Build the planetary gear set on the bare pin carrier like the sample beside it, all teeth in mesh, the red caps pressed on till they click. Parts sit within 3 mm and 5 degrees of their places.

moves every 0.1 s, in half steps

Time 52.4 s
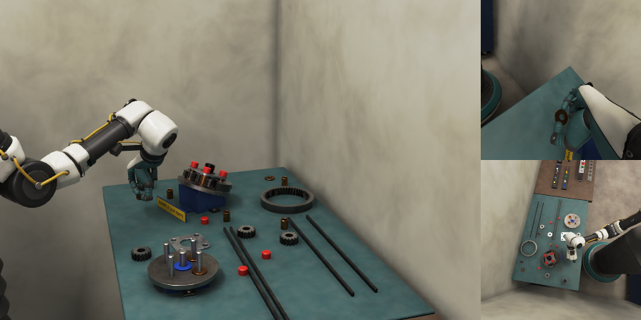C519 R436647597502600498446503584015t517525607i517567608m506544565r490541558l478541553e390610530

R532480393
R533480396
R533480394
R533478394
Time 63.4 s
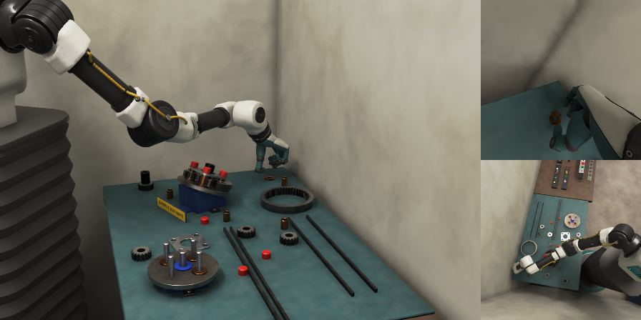C519 R518657668498600498567503574024t516520607i517574608m506543574r490540566l478539559e445597596

R496536498
R499524497
R498514499
R498506499
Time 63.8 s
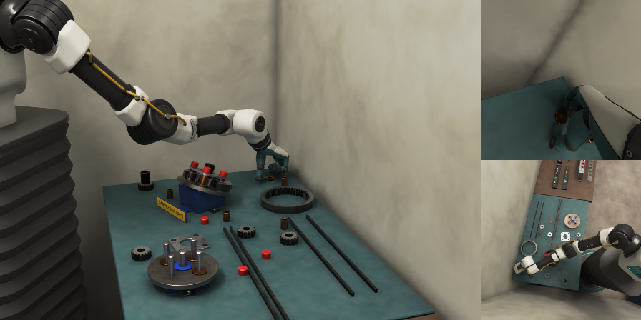C519 R518662668498600498567503574024t516520607i517574608m506543574r490540566l478539559e444597598

R496500498
hold
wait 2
R496498498t501506500i500495501
hold
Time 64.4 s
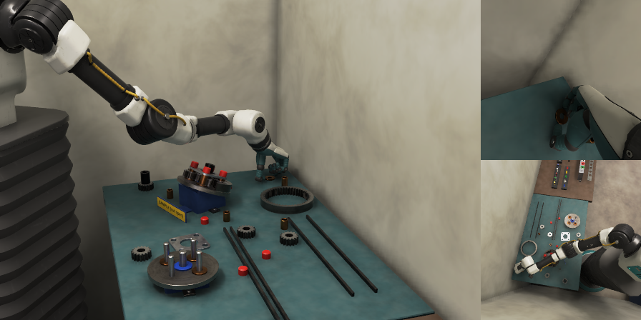C519 R518662668499600498567502574020t517522607i517572608m506543574r490540566l478539559e444597598

Ri501495500
Ri501495500
Ri501495500
Rt500497499i499500500
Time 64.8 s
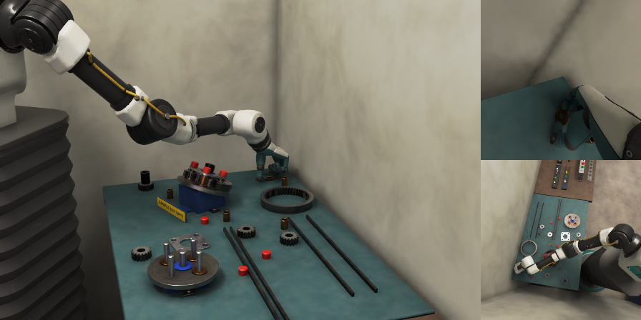C519 R518663668499600498567502574016t517524607i518567608m506543574r490540566l478539559e444597598

Rt500500499i500499500m500500499r500500499
Rt500502499i500498499m500500497r500500497l500500497
R496492498t500504499i501496499l501500497
R496482498m500500497r500500497
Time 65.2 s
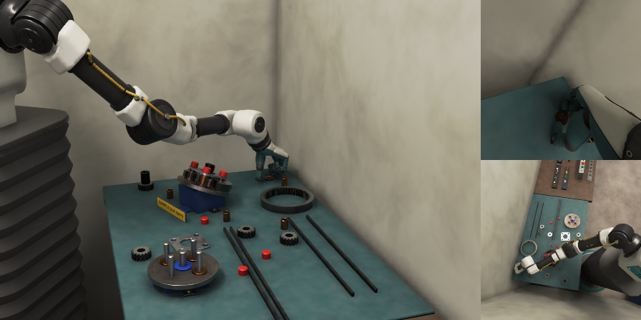C519 R517662668498600498567503574015t517525606i517567608m506543572r490540563l479539557e444597598

R495466496i501495499m500500497r500500497l501501498
R494450493500502500500m500500497l500500498
R484440482500506500500m500500497r500500497l500500498
R471436467500510500500m500500497l500500498
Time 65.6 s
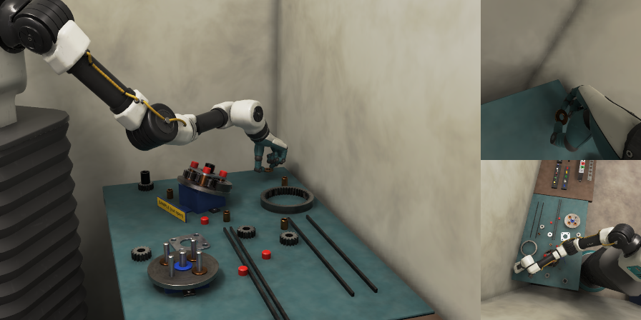C519 R516654666498600498569503572015t517525607i518567608m506543568r490540560l479540554e444599593

R454434452500514500500
R444432441500518500500m500501498r500501498l500501498
R438436434500522500500
R437440431502522501500
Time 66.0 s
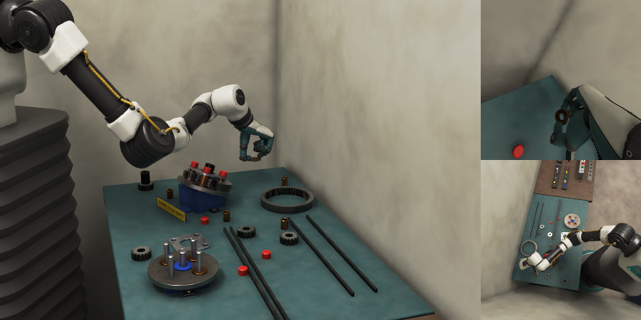C519 R506642654499600498578502563016t517525607i518567608m506544565r491541558l479541552e444602574

R442446436501520503500m500500499r499502499
R447452443499514502500
R456460453499510502500
R463466461499506502500
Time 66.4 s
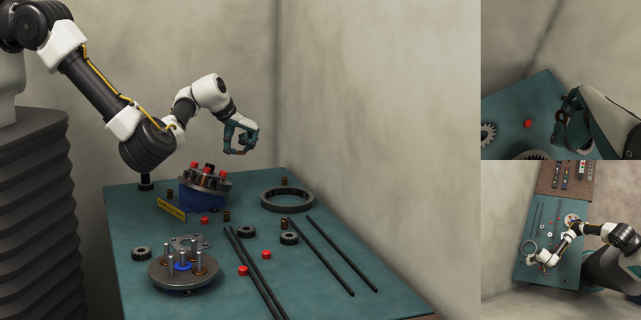C519 R496634644498600499583502556016t517525607i518567608m506544565r490542557l478541552e447598557

R473476472499504502500
hold
R495494497
hold
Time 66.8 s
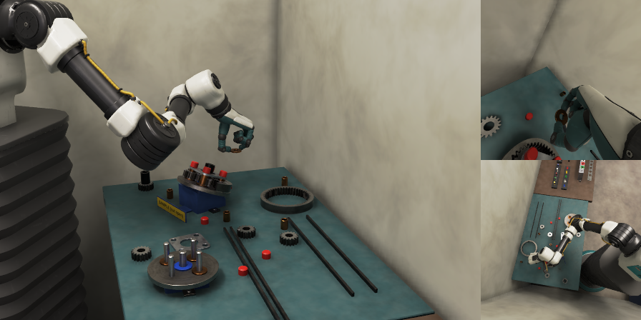C519 R494631641498600499584503555016t517525607i518567608m506544565r490542557l478541552e450594551

hold
hold
hold
B499500497
B498502490
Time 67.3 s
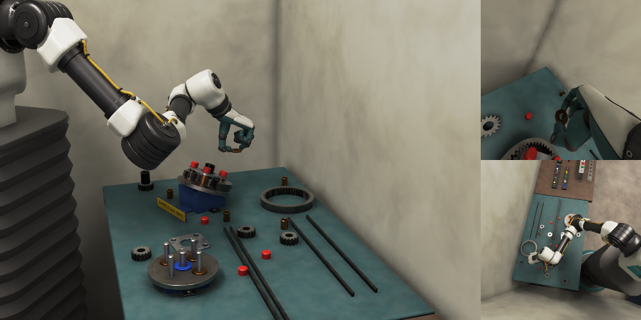C519 R494631640497600499584503554016t517525607i518567608m506544565r490542557l478541552e450594551

B495504478
B492505466
B489507455
B488509446
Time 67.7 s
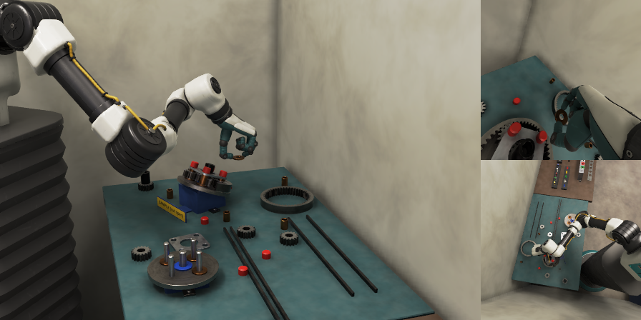C519 R496632622497600499589503545016t517525607i518567608m506544565r490542557l478541552e444594540

B486510437
B484511430
B483512425
R497498501 B482513421
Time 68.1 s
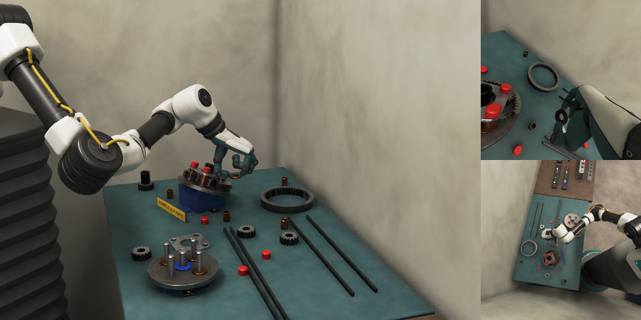C519 R493632586497600500597503525016t517525607i518567608m506544565r490542557l478541552e426594518

B482513420
B482513421
B483513421
B484512426
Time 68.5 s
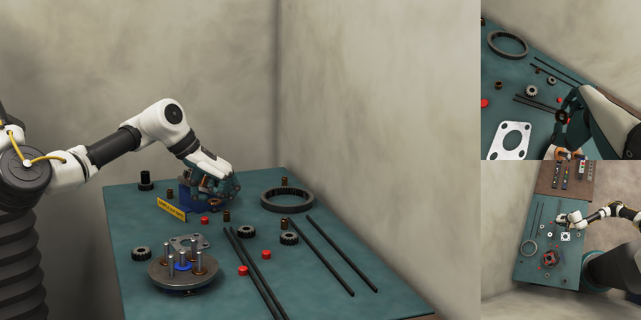C519 R481631548497600501600503502016t517525607i518567608m506544565r490542557l478541552e400594497

R500498504498500499500 B485511433
R503498503 B486510439
R501498503 B488509448
B490507457
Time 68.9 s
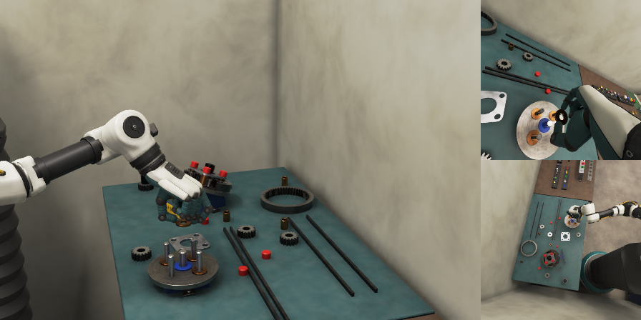C519 R468631523498600500599502485016t517525607i518567608m506544565r490542557l478541552e378594486

B493505468
B496503480
hold
hold
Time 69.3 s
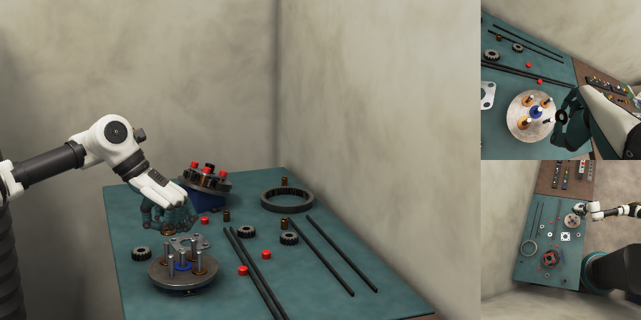C519 R463631516498600501598502480016t517525607i518567608m506544565r490542557l478541552e369594483

hold
hold
hold
hold
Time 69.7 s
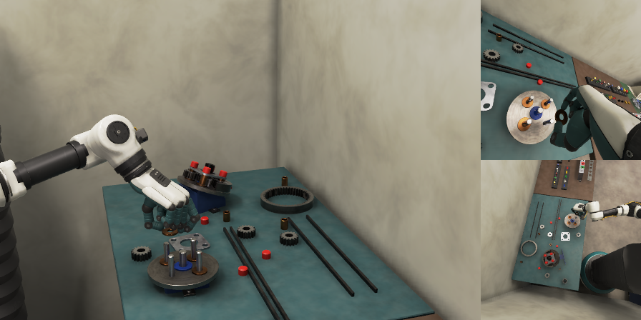C519 R463632516498600500598502480016t517525607i518567608m506544565r490542557l478541552e369594483

R497510501
R498526499
R499538497
R499540497500502500500
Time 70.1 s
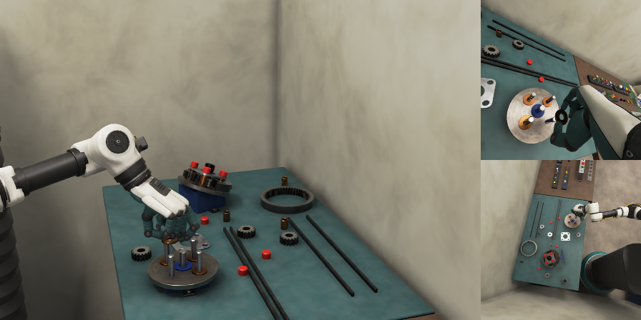C519 R463637515497600500598503480016t517525607i518567608m506544565r490542557l478541552e368597485

R498534499
R497526501
hold
R499504502
